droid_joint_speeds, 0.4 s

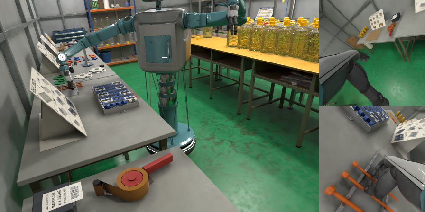R joints 63 64 -72 48 115 -61 -74, 473 -547 855, -12 -12 -98, 69 70 -18, 7, tips 18 31 106, 18 63 107, 6 43 74. L joints 102 113 -61 124 91 -87 26, 304 500 1189, 0 0 -100, -97 -25 0, 96, tips 15 26 116, 21 -120 116, 4 -119 117. Torso joints 337. Base. Camera 1589 582 1365, -83 -35 -43, -35 93 -8

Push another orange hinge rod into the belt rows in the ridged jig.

[0.00, 0.00, 0.00, 0.00, 0.00, 0.00, 0.00, 1.00, 0.000, 0.011, 0.000, 0.000, -0.012, 0.000, 0.000, 0.000, 0.000, 0.00, 0.00, 0.00, 0.00, 0.00, 0.00, 0.00, 0.00, 0.000, 0.000, 0.000, 0.000, 0.000, 0.000, 0.000, 0.000, 0.000, 0.000, 0.000, 0.000, 0.000]
